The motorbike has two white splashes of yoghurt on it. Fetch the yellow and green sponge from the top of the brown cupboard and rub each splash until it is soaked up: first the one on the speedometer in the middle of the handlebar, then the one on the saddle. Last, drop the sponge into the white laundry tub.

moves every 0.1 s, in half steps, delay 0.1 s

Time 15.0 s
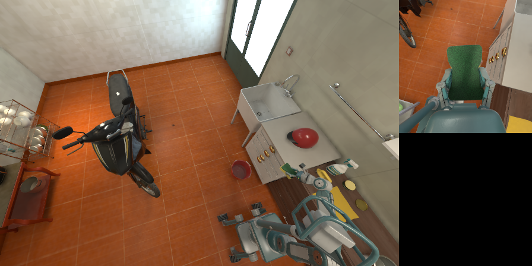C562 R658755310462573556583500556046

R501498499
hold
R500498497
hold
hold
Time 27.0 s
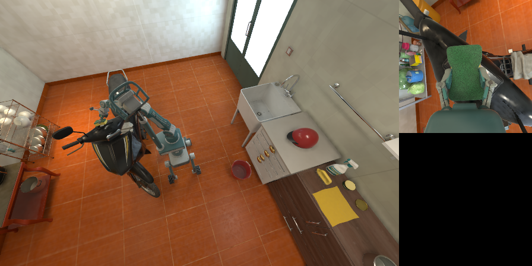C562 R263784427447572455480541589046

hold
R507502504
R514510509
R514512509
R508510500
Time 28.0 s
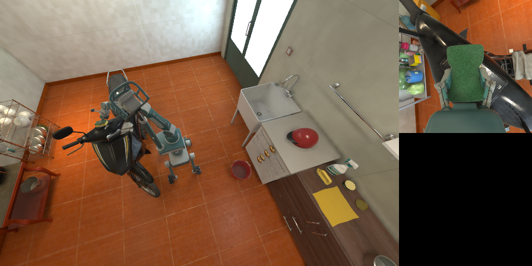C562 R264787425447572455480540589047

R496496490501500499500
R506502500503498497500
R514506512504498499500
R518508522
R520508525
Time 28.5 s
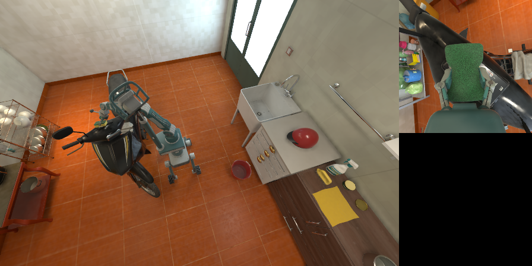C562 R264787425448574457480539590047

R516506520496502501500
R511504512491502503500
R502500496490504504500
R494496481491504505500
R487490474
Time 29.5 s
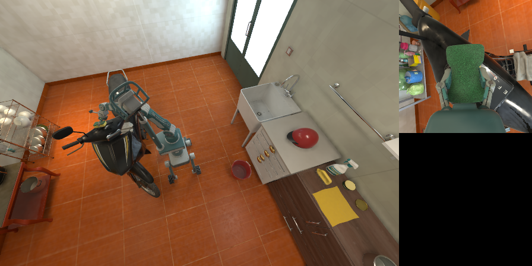C562 R262787422448574457480539590047

R522510526506498500500
R526510533501502507500
R523508528495506513500
R515506513491506514500
R503500494493506513500
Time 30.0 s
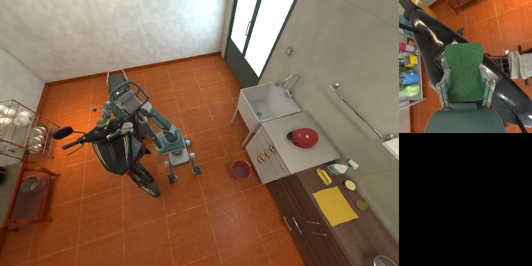C562 R267789429444571458479537590047

R492492477495506513500
R484488466501502507500
R477488461506500500500
R480492470510498496500
R488496484513496493500
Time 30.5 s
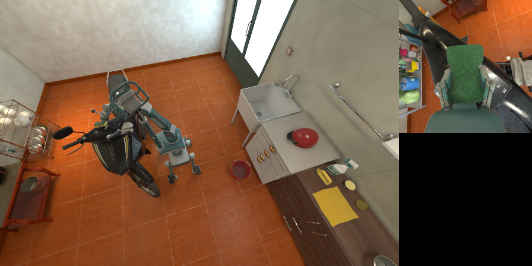C562 R263787422439568459480536591047

R503502503512496492500
R515510522510498493500
R521514537503498497500
R524514543494500497500
R520512533486500497500
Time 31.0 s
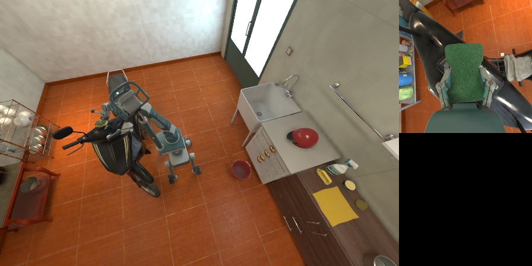C562 R264788427443573462479531593047

R511508517482500498500
R496502496483502499500
R485494475487502498500
R477488461493500496500
R473484454502498496500
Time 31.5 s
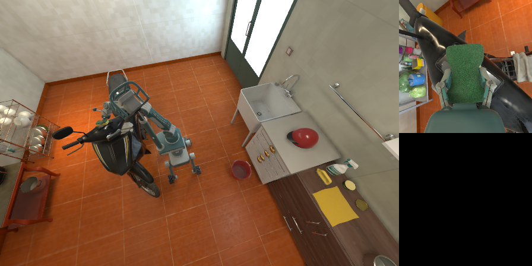C562 R264789427444568453481544588047

R480488464509496495500
R492496480513494493500
R507504504513494493500
R520508525509496495500
R527512538
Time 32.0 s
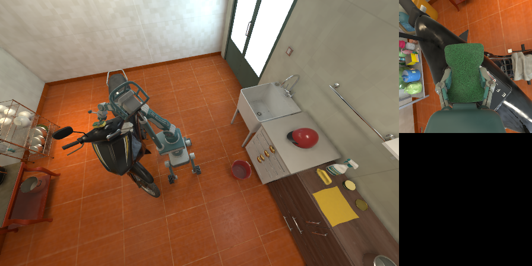C562 R261787423449575457479537590047

R531514542496502501500
R524512532491504505500
R515506516487504507500
R499500493489504505500
R487492474491504505500
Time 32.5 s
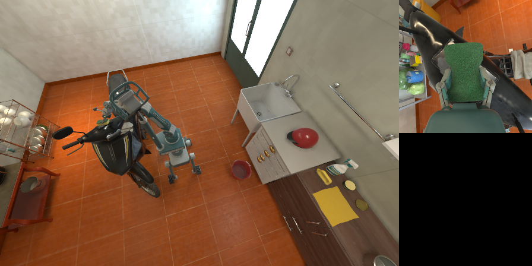C562 R266790430446570454480543588047

R479486460497500503500
R476484454503498497500
R481488463509496495500
R494494479513496493500
R508502503513496493500
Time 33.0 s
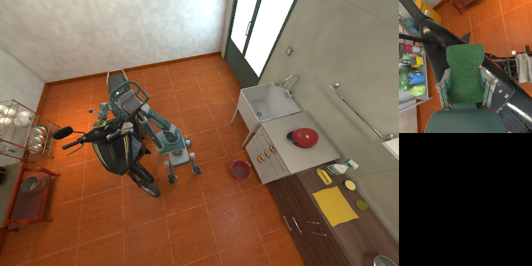C562 R260787422447572455480541589047

R523508522509496495500
R530512535
R533514541497500500500
R527510532493502504500
R517504515490504507500
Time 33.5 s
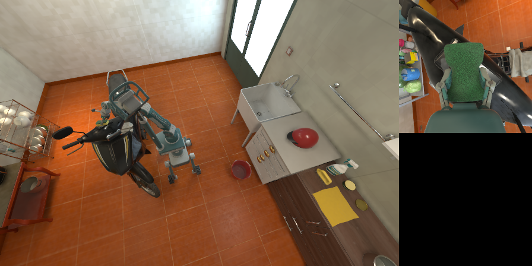C562 R266789429449574457479538590047

R500498492
R485490470
R485490470501500499500
R495494483
hold
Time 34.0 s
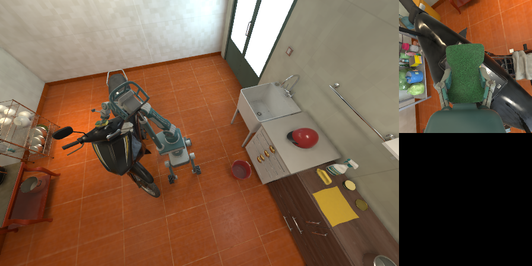C562 R264788426447572455480541589047

R502500496
hold
hold
R500480503
R498456510501498499500
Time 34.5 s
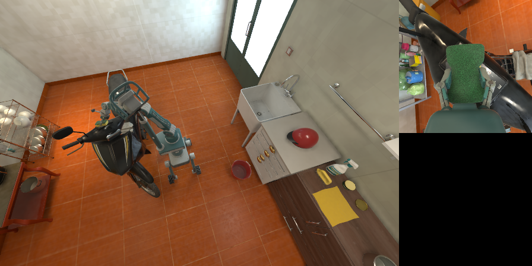C562 R264788426447572455480541589047

R501434516
R509422519503496503500
R535424514508490506500
R561430506514486509500
R576438500518482513500
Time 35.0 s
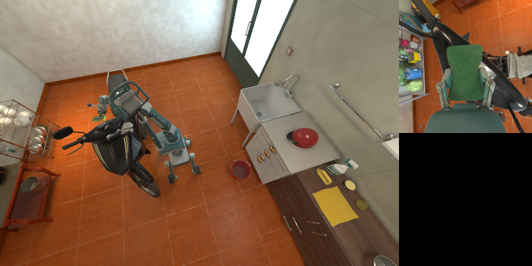C562 R268770429448573456474536590046

R586448496519478515500
R588454494518478513500
R586454496518480513500
R584454496518480513500
R579456494518480513500
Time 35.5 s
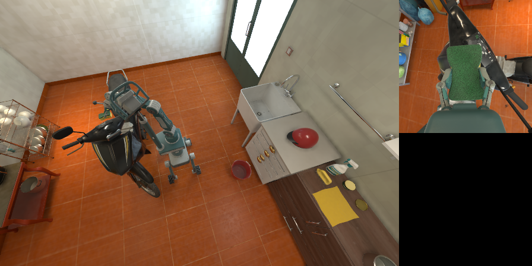C562 R291757429446573458454515587046

R567464495515484510500
R557468496513486507500
R541476497510490505500
R528484498506494503500
R514492498
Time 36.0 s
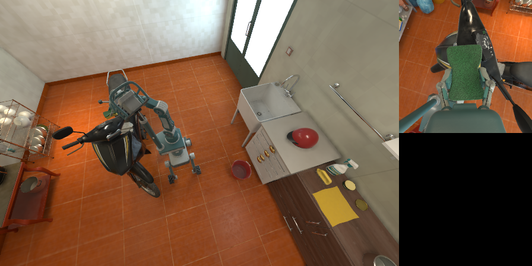C562 R306749428445573460442501582046

hold
hold
hold
R484508509497504497500
R464518517492508494500
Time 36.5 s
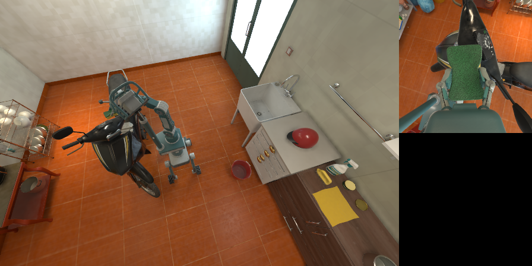C562 R307749428445573460442501581046

R445530524486514491500
R435536528482518490500
R425542532479518487500
R423540532479520487500
R420542534479520487500
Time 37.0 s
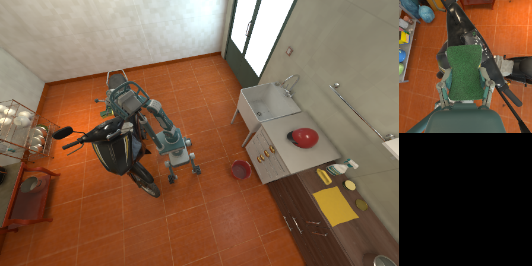C562 R289759435447573457455519587046

R423542532481520488500
R424550527481520488500
R432554518485518490500
R449564498489512494500
R470566479494506497500
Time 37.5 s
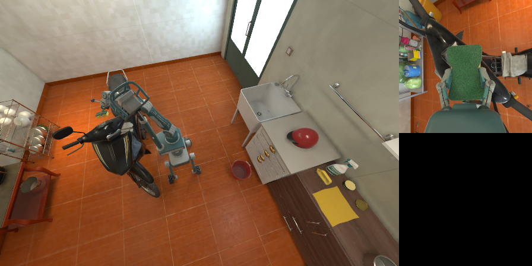C562 R268774442448572454474539589046

R487558474
R495544477
R498528483
R500516489
hold
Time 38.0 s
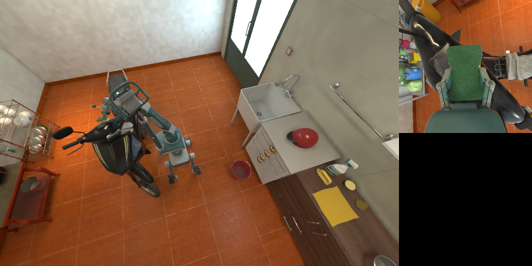C562 R264787436448571453476540588046

R503498497
hold
hold
hold
hold
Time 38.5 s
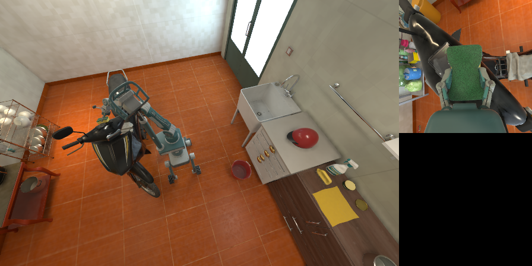C562 R264788436448571453476540588046

R500498497
R493502493
R489508491
R495510491
R506508495
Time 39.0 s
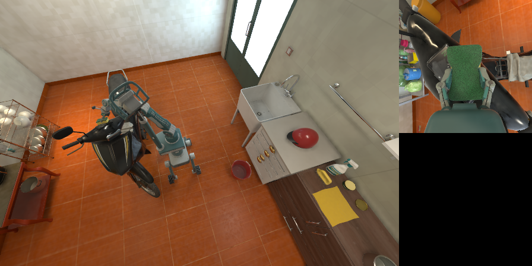C562 R262789435448572453476540588046

R517506498
R523506501
R525502504
R524498505
R516498502499500501500
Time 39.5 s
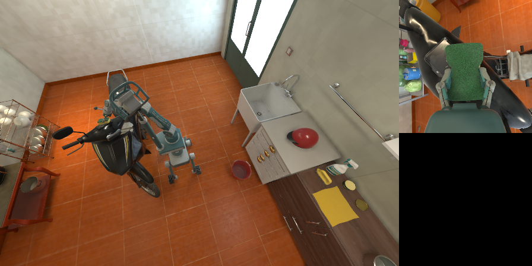C562 R266791435448571453476540588047

R506500497
R492500494500502503500
R482500492497502503500
R476500492493500498500
R476502492490498495500
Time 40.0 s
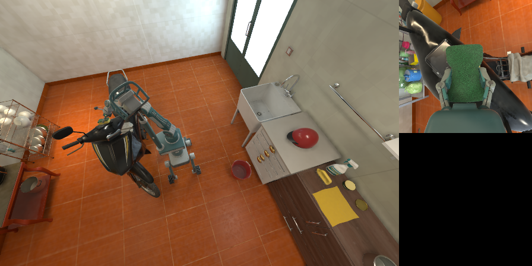C562 R264791435446569452476542588047

R485502495489498491500
R499500499489496488500
R514500498490496490500
R527496497490498493500
R535494497494500497500
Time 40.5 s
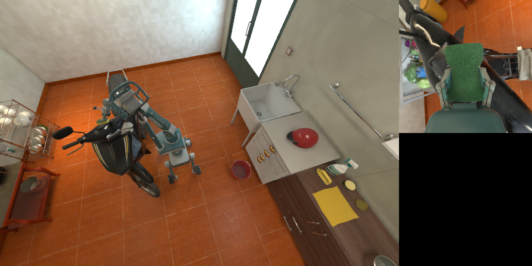C562 R263791434453569445478551583047

R534494495497502503500
R523494492497504508500
R509494489497506511500
R493494484497506508500
R481494480501502504500
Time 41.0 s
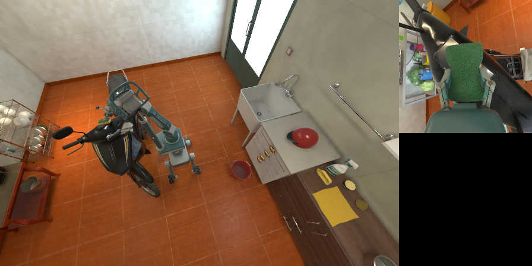C562 R268790433447564445478553582047

R472492476506500500500
R474494475511496498500
R485496484514494495500
R500498492516494493500
R517498498514496495500
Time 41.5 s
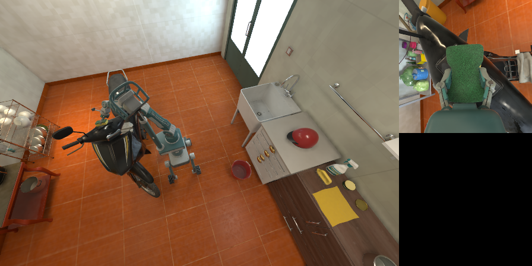C562 R262789429450570449477546586047

R530496502511498498500
R537498504504500502500
R534498504500502506500
R523498504498504510500
R506500500498504510500
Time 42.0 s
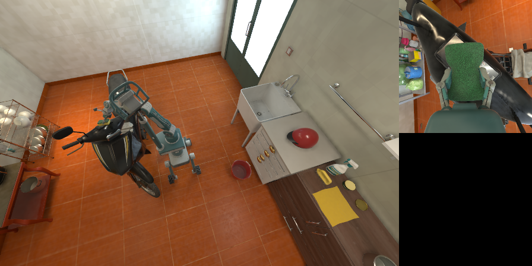C562 R269789430448572453476540588047

R489500494498504507500
R475500491498502504500
R468500489500500500500
R471500489502498496500
R483500491502496493500
